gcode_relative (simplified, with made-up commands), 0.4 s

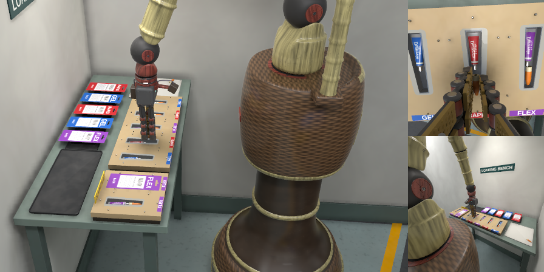R 496 143 63, -1 -1 -100, -5 -100 1, 9. Camera 339 1397 871, -1 -84 -54, -100 -1 3

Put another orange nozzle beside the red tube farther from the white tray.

G91 G1 X0.0 Y1.5 Z-1.4 A0.2 B0.1 C0.4 S6.3
